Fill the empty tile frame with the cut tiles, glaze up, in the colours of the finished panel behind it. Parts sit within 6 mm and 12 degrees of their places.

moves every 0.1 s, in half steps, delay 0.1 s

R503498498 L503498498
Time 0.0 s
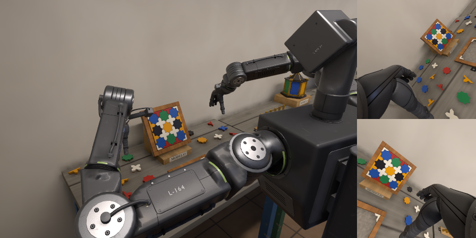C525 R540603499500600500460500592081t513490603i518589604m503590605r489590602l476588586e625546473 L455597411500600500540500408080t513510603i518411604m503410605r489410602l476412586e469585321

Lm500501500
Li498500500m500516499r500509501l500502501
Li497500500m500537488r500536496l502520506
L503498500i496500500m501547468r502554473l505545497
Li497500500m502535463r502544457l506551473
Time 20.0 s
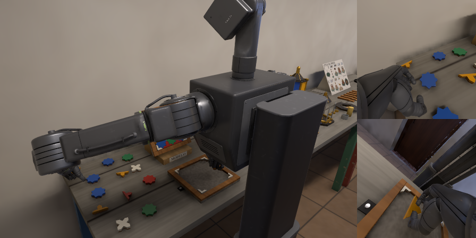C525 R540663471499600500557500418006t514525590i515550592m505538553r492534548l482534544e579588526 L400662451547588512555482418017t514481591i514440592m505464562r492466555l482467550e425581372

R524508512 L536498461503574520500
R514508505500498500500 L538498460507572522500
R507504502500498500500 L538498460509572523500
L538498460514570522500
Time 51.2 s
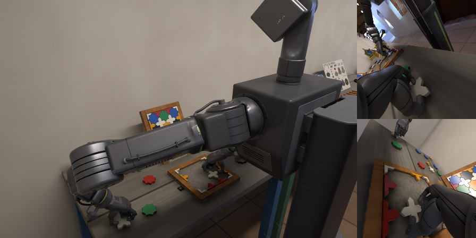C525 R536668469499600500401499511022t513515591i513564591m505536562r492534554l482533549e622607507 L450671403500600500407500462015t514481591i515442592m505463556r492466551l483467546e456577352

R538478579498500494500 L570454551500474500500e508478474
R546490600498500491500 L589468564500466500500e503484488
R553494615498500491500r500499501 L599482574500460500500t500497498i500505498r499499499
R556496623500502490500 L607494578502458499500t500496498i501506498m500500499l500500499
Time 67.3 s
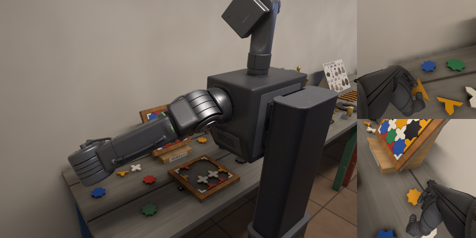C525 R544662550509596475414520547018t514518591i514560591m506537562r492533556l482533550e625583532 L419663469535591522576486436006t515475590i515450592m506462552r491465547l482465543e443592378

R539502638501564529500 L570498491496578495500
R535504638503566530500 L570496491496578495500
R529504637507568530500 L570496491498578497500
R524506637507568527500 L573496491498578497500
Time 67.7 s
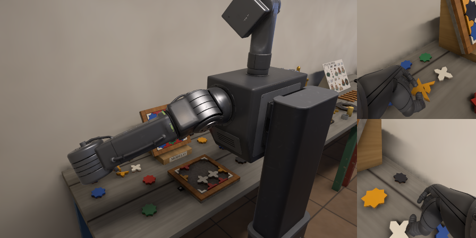C525 R550663573483595475435508575018t514518591i514560591m506537562r492533556l482533550e628583530 L431662467543590502540483410006t515475590i515450592m506462552r491464547l482465543e442591378

R517504631507564522500 L573498491498578497500e497512530
R510504622503558518500 L573498491499578498500e495512534
R503506599502548513500e443520514 L574498490499576498500
R500508574499536508500 L574498490500576500500
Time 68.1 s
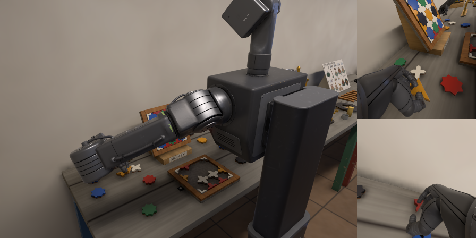C525 R552663596464592487465500594018t514518591i514561591m506537562r492533556l482533550e623587531 L444662465540590482497482402006t515475590i515450592m506462552r491464547l482465543e442593382

R498510548499524506500 L574498490500576500500
R497510527 L576500489502576499500
R498508511500506500500 L575500487502574499500
R500504503 L575500487503572498500
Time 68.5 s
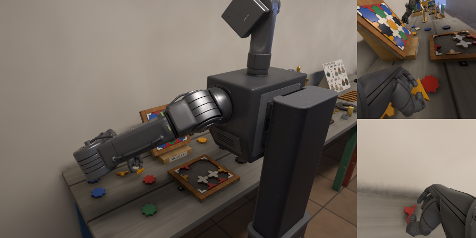C525 R552665604460591491479500598018t514518591i514561591m506537562r492533556l482533550e616590533 L456662462528590467455482412006t515475590i515450592m506462552r491464547l482465543e442595387

L575498487502572496500
L577500486504572495500e497504550
L577500486504572495500e490488557
L577500486504572495500e487476564
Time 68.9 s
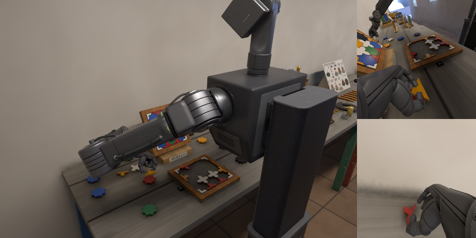C525 R552666605460591491479500598018t514518591i514560591m506537562r492533556l482533550e615590533 L468662460514590460423484438006t515475590i515450592m506462552r491464547l482465543e442598393

L575498484502572493500e491476572
L574500483502572493500e494476576
L574500483501570492500e499480580
L574500483501570492500e504478586
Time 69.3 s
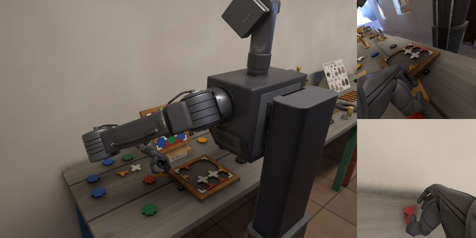C525 R552666605460591491479500598018t514518591i514561591m506537562r492533556l482533550e615590533 L480663458500591458404488476006t515475590i515450592m506462552r491464547l482465543e440594404

L575500484501570492500e510480592
L575500484498570491500e517480597
L574500483498570491500e525476605
L574500483497570492500e534468614
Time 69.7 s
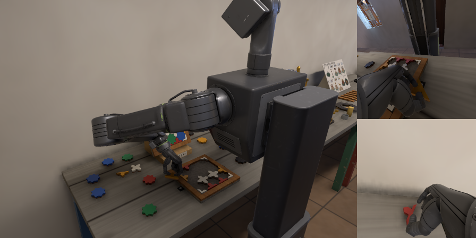C525 R552666605460591491479500598018t514518591i514560591m506537562r492533556l482533550e615590533 L493663455487591461402493517006t515475590i515450592m506462552r491464547l482465543e442591419

L574500483497570492500e547460624
L574500483496570495500e558464623
L560500483496558495500e556474600
L536498488498536497500
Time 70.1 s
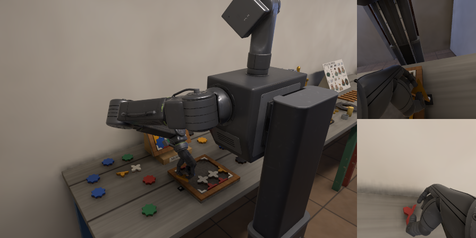C525 R552666605460591491479501598018t514518591i514561591m506537562r492533556l482533550e615590533 L505663453476591467416497555006t515475590i515450592m506462552r491464547l482465543e449585439

hold
hold
hold
hold
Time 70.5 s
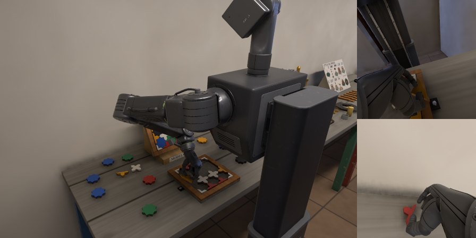C525 R552666605460591491479500598018t514518591i514561591m506537562r492533556l482533550e615590533 L508663452473591469423499564006t515475590i515450592m506462552r491464547l482465543e453583446

hold
hold
R498498494 L499500496
R497496492 L498502497
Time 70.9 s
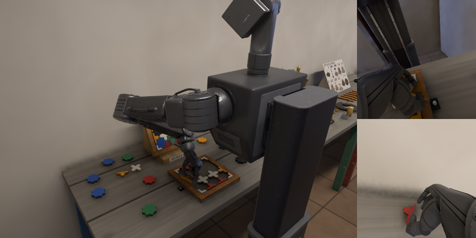C525 R552666605460591491479501598018t514518591i514561591m506537562r492533556l482533550e615590533 L508663452473591469423499564006t515475590i515450592m506462552r491464547l482465543e454583446

hold
hold
hold
R499496498 L518498494500518500500e522498526
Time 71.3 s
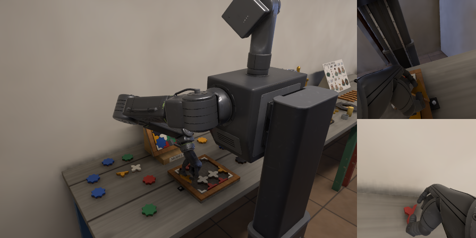C525 R552666604460591491479500598018t514518591i514561591m506537562r492533556l482533550e615590533 L508663452474591469423499564006t515475590i515450592m506462552r491464547l482465543e453583446

R497496500503500500500 L534498490499534498500e545486554
R496496498 L539500489499540498500e551486559
L531504492500532500500
L520508493500520500500t500494498i502508496
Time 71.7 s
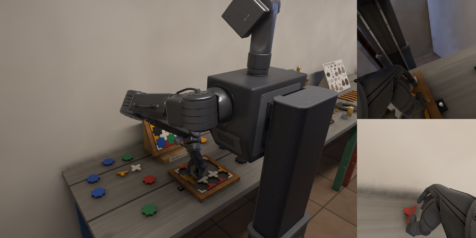C525 R551665605460591492479500598018t514518591i514561591m506537562r492533556l482533550e615590533 L512663451469591474435500576006t515475590i515450592m506462552r491464547l482465543e459582453

L508508494
L504506495
R499496496
hold
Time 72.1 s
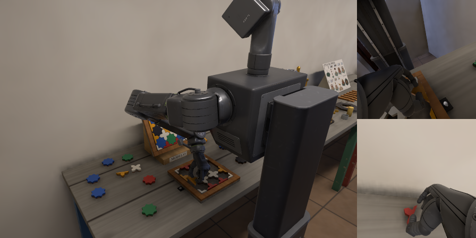C525 R551665605460591492479499598018t514518591i514561591m506537562r492533556l482533550e615590533 L514665451468591476440500580006t515475591i516450592m506462552r491464547l482465543e462583456

hold
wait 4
L498500497
R498496494
hold
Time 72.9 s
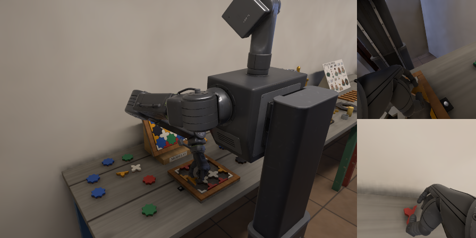C525 R551665605460591492479499598018t514518591i514561591m506537562r492533556l482533550e615590533 L514665451468591476440500580006t515475591i516450592m506462552r491464547l482465543e463583456

hold
hold
R484516499499504498500 L502512499498496501500
R470532500499508498500 L503524500498490501500
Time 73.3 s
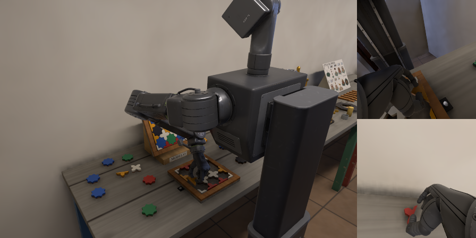C525 R551665605460591492479499598018t514518591i514561591m506537562r492533556l482533550e615590533 L514665450468591476440500580006t515475591i516450592m506462552r491464547l482465543e462583456

R470542500499508498500 L503532500497490500500
R479538498500506500500 L501530502497492500500
R490530497 L500524500500496500500
R496520495 L502516499
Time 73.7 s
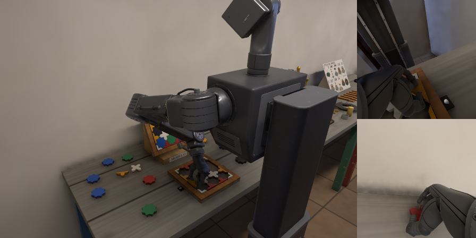C525 R547671605460592493483501599018t514518591i514561591m506537562r492533556l482533550e608594533 L514669451469591472436501577006t515475591i516450592m506462552r491464547l482465543e463587455

L500508497
R499504496
hold
hold
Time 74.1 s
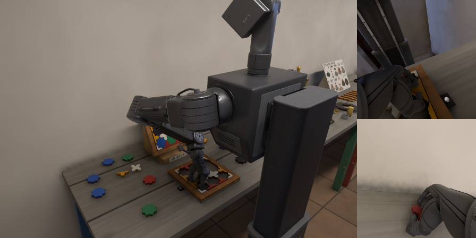C525 R547674605460591493484500599018t514518591i514561591m506537562r492533556l482533550e606596532 L515672451469591473435501576006t515475591i516450592m506462552r491464547l482465543e464588455

hold
hold
Rt500505500i500495500 Lt501497499i500504498
Lt501500500i500501500
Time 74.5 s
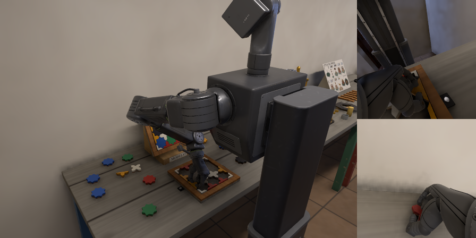C525 R547675605460591493483500599017t514518591i514560591m506537562r492533556l482533550e606597532 L515672451469591473435501576006t515475591i516450592m506462552r491464547l482465543e464588455

Lt500501500i500499500
Ri500495500 L500500497t499502500i500498500
Rt500501500 Lt499503500i500498500
Rt500502500i500495500 Lt500503500i500497500
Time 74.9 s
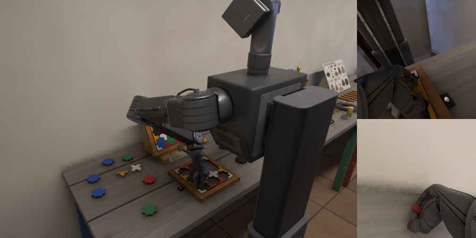C525 R547675605460591493484500599009t514523591i515554592m506537562r492533556l482533550e606597532 L515672451469591473435501576009t514477591i516448592m506462552r491464547l482465543e464588455

Rt501503500i501495500 Lt499506500i499492500m500501504r500500502l500500502
Rt501503500i501495500 Lt500503500m500502506r500501503l500501503
R499496496t500501499i500499499 Li499495500m500501507r500502506l500502505
Rt500503497i500497497m500500498r500500498l500500499 Li499498500m500500505r500500504
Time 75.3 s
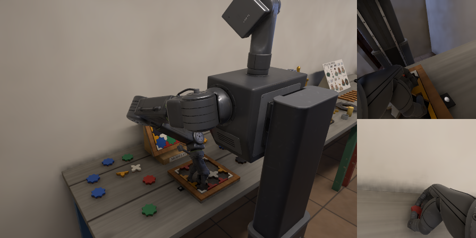C525 R547675605460591493484500599006t515525591i515551592m506537562r492533556l482533550e606597532 L515672451469591473435501576017t514482591i515441592m506464557r491465549l482466545e464588455

Rt500506496i501494496m500500497l500500498 Lm500500504r500500502l500500503
Rt500506497r500500497l501500498 Li499500499r500500502l501500501
R499488496t500506498i501493497m500500497l501500498 L500492497l501500501
R499476496m500500497r500500498l501500498 L500478497l501500501
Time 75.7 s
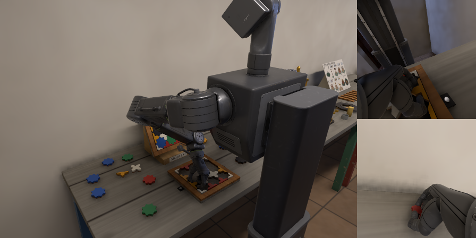C525 R547675605460591493484500599006t514525590i515551591m506537560r492533553l483533548e606596532 L515672451469591473435501576017t514481591i514440592m506464562r492466553l482467548e464588455

R499462488500496500500r500500498l500500498 L492464499500496500500r500500502l500500501
R495452474500490500500m500500497r500500498l500500498 L477454499503490500500l500500501e471460487
R489448448500476500500 L454458502507480502500
R482450421500462500500m500500498r500500498l500500498 L430472502511470502500
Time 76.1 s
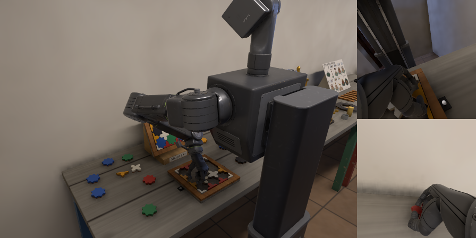C525 R546669603460591492480500598006t514525590i515551591m506537556r492533551l482533546e609593533 L513666451470591472433500574017t514481591i514440591m506464562r492466555l482467550e461585454

R476458396500450500500m500500498r500500498e555466497 L406486504514460502500
R473474379500440500500 L388496506517452503500
R469486367498434501500 L376498507520448503500
R468494362498432501500m500501499r499501499l500501499 L372498508521446502500e435474384
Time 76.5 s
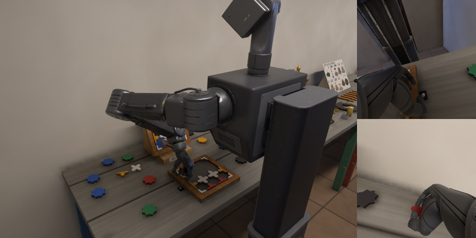C525 R543663587465592481453500588006t514525590i515551592m506537554r492533549l482533544e619588533 L497663453475593473417494556017t514481591i514440591m506464562r492466555l482467550e449578442

R465496362498430501500 L372498508522446499500e444484377
R467498360498430501500 L373498506523446498500e457498378
R465496362498428501500 L370498506523448498500
R465496362498430501500r500501499l500501500 L369498504522448496500
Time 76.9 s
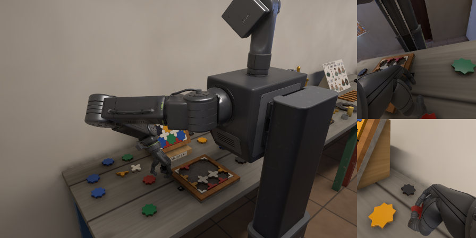C525 R537663564475592469423501564006t514525590i515551592m506538553r491534548l482534543e624588531 L476663455484596479404489525017t514481591i514440591m506464562r492466555l482467550e439575422

R466498359498430501500 L371500503522448493500
R467498360498430501500 L372500505524448492500
R467500360498428501500e469518505 L378500506524450492500
R465498362498428501500e459518508 L388498506524454492500
